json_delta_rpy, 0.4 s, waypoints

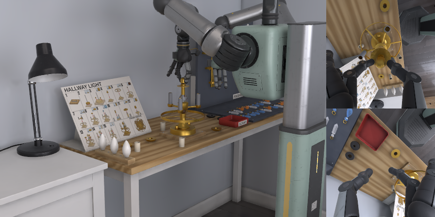R 482 -276 215, 0 0 -100, -68 73 -1, 37, tips 0 -28 145, 23 103 129, 0 27 146, -23 102 129. L 503 -23 275, 1 -2 -100, -95 33 -1, 28, tips 0 24 145, 23 -102 129, 0 -22 146, -23 -100 132. Base. Camera -858 1639 630, 65 -73 -23, -75 -67 0

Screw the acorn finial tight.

{"right": {"position": {"x": 0.3, "y": 0.0, "z": -0.2}, "thumb": {"thumb_x": 0.0, "thumb_y": 0.1, "thumb_z": -0.1}, "index": {"index_x": 0.0, "index_y": -0.2, "index_z": 0.3}, "middle": {"middle_x": 0.0, "middle_y": -0.5, "middle_z": -0.1}, "ring": {"ring_x": 0.0, "ring_y": 0.1, "ring_z": -0.1}}, "left": {"position": {"x": -0.1, "y": -0.6, "z": -0.1}, "rotation": {"roll": 0.1, "pitch": 0.1, "yaw": -3.7}, "grip": 0.15, "thumb": {"thumb_x": 0.0, "thumb_y": -4.9, "thumb_z": 0.0}, "index": {"index_x": 0.0, "index_y": -0.3, "index_z": -0.3}, "middle": {"middle_x": 0.0, "middle_y": 5.1, "middle_z": 0.0}, "ring": {"ring_x": 0.0, "ring_y": -2.7, "ring_z": -2.7}}, "base": {"forward": 0.0, "left": 0.1, "turn_left": 0.0}}
